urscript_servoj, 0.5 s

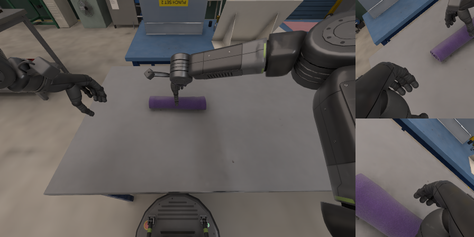R joints 115 12 -116 90 69 -61 86, 578 7 75, 0 0 -100, 100 2 0, 89, tips 15 -5 124, 21 99 125, 3 99 125, -13 99 122, -28 99 105. L joints 128 78 -103 127 89 -68 44, 418 264 179, -8 -15 -99, -98 19 5, 48, tips 15 -15 124, 21 -78 126, 4 -79 125, -12 -79 122, -28 -81 109. Torso joints 207. Base. Head 0 46. Camera 137 2 483, 60 0 -80, 0 -100 0
servoj([2.0135, 0.2083, -2.0217, 1.5632, 1.2086, -1.0652, 1.5067]) # right
rq_move(18) # right
set_thumb([0.015, -0.005, 0.124]) # right
set_index([0.021, 0.099, 0.125]) # right
set_middle([0.003, 0.099, 0.125]) # right
set_ring([-0.013, 0.099, 0.122]) # right
set_little([-0.028, 0.099, 0.105]) # right
servoj([2.2284, 1.3643, -1.7999, 2.2217, 1.5531, -1.1824, 0.7671]) # left
rq_move(127) # left
set_thumb([0.015, -0.015, 0.124]) # left
set_index([0.021, -0.078, 0.126]) # left
set_middle([0.004, -0.079, 0.125]) # left
set_ring([-0.012, -0.079, 0.122]) # left
set_little([-0.028, -0.081, 0.109]) # left
set_torso([0.207])
set_base([0.000, 0.000, 0.0000])
set_head([-0.0010, 0.7985])

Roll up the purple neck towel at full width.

servoj([1.9184, 0.1938, -2.0560, 1.5485, 1.0974, -1.0314, 1.5755]) # right
rq_move(19) # right
set_index([0.021, 0.098, 0.126]) # right
set_middle([0.004, 0.099, 0.125]) # right
set_ring([-0.013, 0.100, 0.122]) # right
set_little([-0.027, 0.100, 0.105]) # right
set_middle([0.004, -0.078, 0.125]) # left
set_little([-0.027, -0.081, 0.109]) # left
